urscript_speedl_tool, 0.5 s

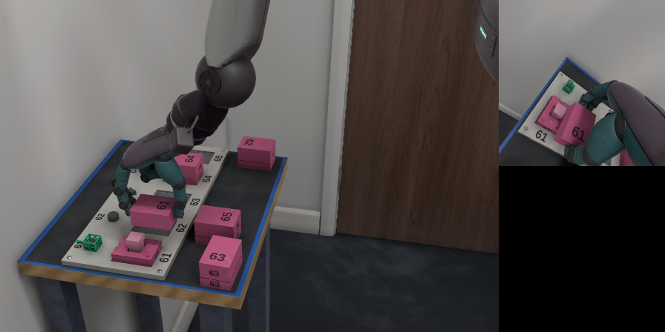R -148 505 695, 0 100 0, -97 0 22, 56, tips 15 10 124, 24 81 125, 6 81 125, -10 43 56, -22 41 51. Base. Camera 572, -1 53 85, 100 1 0

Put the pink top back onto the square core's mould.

speedl(in_tool([0.031, 0.026, 0.012, 0.00, 0.00, 0.00]), a=5)
rq_move(146)
set_thumb([0.000, 0.000, 0.000])
set_index([0.000, 0.000, 0.000])
set_middle([0.000, 0.000, 0.000])
set_ring([0.000, 0.000, 0.000])
set_little([0.000, 0.000, 0.000])
set_base([0.000, 0.000, 0.000])
